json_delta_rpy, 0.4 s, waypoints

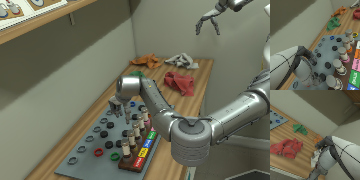R 471 -399 1102, 0 0 -100, 100 0 0, 104, tips 9 -10 133, 25 112 135, 7 113 135, -11 113 131. L 625 354 961, -1 -1 -100, -91 42 0, 55, tips 13 -15 134, 26 -86 135, 7 -87 135, -11 -44 71. Base. Camera 64 1085 1602, 48 -73 -49, -86 -49 -12

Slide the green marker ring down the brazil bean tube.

{"right": {"position": {"x": -0.1, "y": 0.3, "z": 0.1}, "rotation": {"roll": -0.1, "pitch": 0.0, "yaw": 0.0}}, "left": {"position": {"x": 7.0, "y": 86.8, "z": -85.1}, "rotation": {"roll": 0.4, "pitch": -0.4, "yaw": -22.0}, "grip": 0.52, "thumb": {"thumb_x": 0.3, "thumb_y": 0.0, "thumb_z": 0.0}, "index": {"index_x": 0.0, "index_y": -0.2, "index_z": 0.0}, "middle": {"middle_x": 0.0, "middle_y": -0.1, "middle_z": 0.0}, "ring": {"ring_x": 0.0, "ring_y": 0.2, "ring_z": -0.5}}, "base": {"forward": -0.1, "left": 0.1, "turn_left": 0.0}}
